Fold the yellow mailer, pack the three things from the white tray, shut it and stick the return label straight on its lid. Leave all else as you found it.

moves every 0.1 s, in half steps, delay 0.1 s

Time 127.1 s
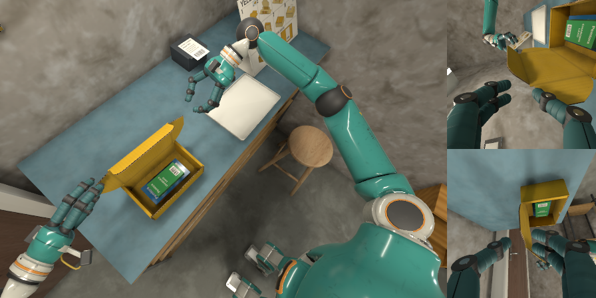C564 R491629349442566452564500423030t500476645i512523646m488523647e590614348 L438625281540511591470595501030t500524646i512477647m488477647e459643175

L491502495500514532500
L491502493500514534500
L491502493502514534500
L491500495502514533500
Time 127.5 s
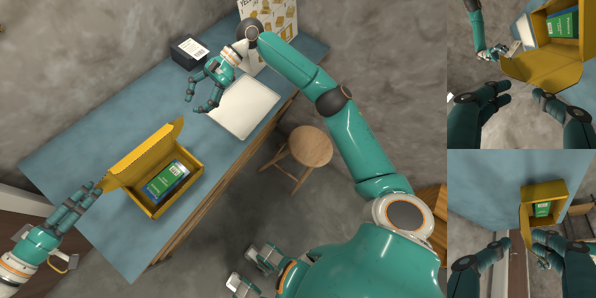C564 R491629349442566452564500423030t500476645i512523646m488523647e590614348 L436625280546521586447585507030t500524646i512477647m488477647e458638179

L491500495500514532500
L491500495500516534500
L491502495500514532500
L491502495502514533500
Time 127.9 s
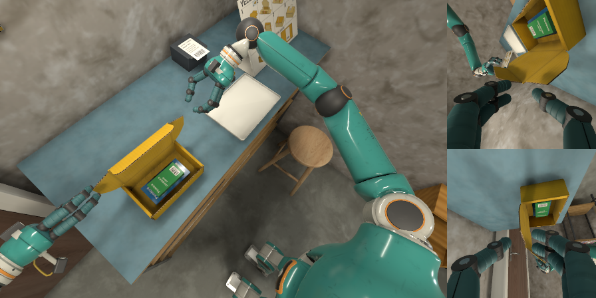C564 R491629349442566452564500423030t500476645i512523646m488523647e590614348 L435626279548532581429569515030t500524646i512477647m488477647e457632183

L491500493502514534500
L493500495502514533500
L493500495500514532500
L491502495500514532500
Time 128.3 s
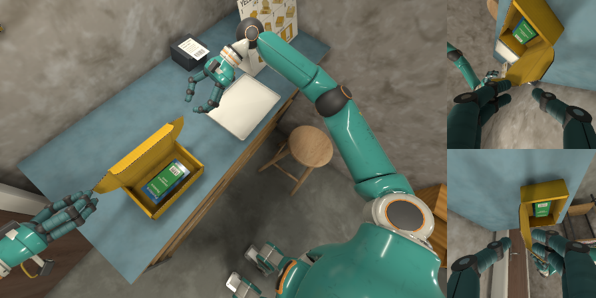C564 R491629349442566452564500423030t500476645i512523646m488523647e590614348 L433626277547543577416549524030t500524646i512477647m488477647e456628186

L491500493502514533500
L491500493502516534500
L493500493502514534500
L493502493500514532500
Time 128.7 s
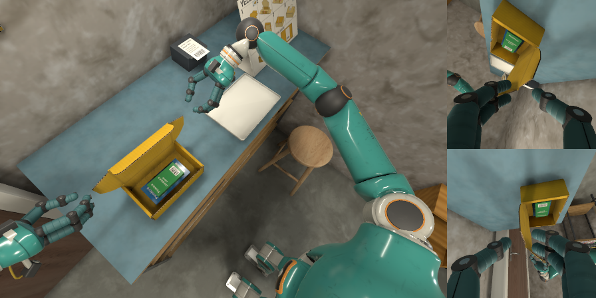C564 R491629349442566452564500423030t500476645i512523646m488523647e590614348 L431627276543554572410526534030t500524646i512477647m488477647e456624187

L493502495500514532500e497482494
L493500495502514533500
L493500493502514531500
L495498495501508520500
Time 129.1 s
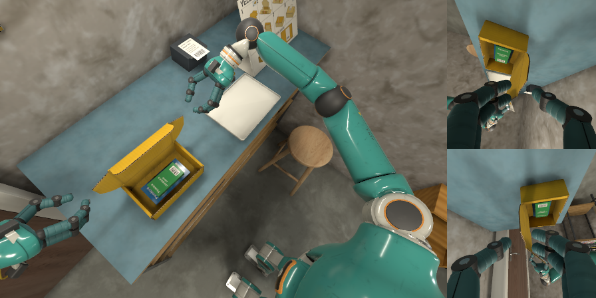C564 R491629349442566452564500423030t500476645i512523646m488523647e590615348 L429627274536563569410504544030t500524646i512477647m488477647e455621185

hold
hold
hold
R494514487508506501500t500503500i500497500m500497500 L510514515499500506500t500497500i500503500m500503500
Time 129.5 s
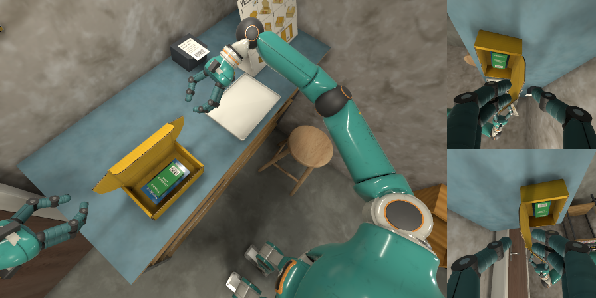C564 R491629349442566452564500423030t500476645i512523646m488523647e590615348 L429627274534565568411498546030t500524646i512477647m488477647e455621185

R485528474516510502500t500504499i500497499m500497499 L520528531500498514500t500495499i500504499m500503499
R484534470518510500500t500503500i500497500m500497500 L522534535498496516500t500497500i500504500m500503500
R483530474518510498500t500504500i500496500m500495500 L518530533496496518500t500495500i500505500m500505500
R480526479519508492500t500504501 L516528530490496519500t500496500i500504500
